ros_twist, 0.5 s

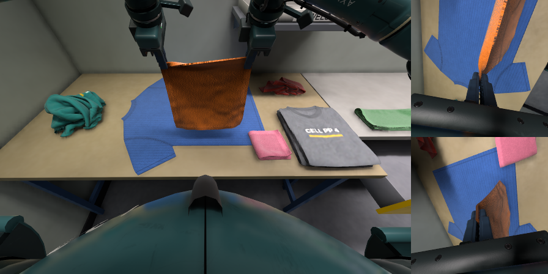R 552 -125 1118, 36 0 -93, -93 0 -36, 3. L 552 124 1118, 36 0 -93, -93 0 -36, 4. Base. Head 0 50. Camera 107 0 1310, 64 0 -77, 0 -100 0

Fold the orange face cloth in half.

right_twist: {linear: {x: 0.029, y: 0.001, z: -0.050}, angular: {x: 0.00, y: -0.14, z: 0.01}}
right_gripper: {position: 0.000}
left_twist: {linear: {x: 0.026, y: 0.004, z: -0.051}, angular: {x: 0.00, y: -0.14, z: 0.00}}
left_gripper: {position: 0.000}
cmd_vel: {linear: {x: 0.000, y: 0.000}, angular: {z: 0.000}}
head: {pan: 0.00, tilt: 0.00}
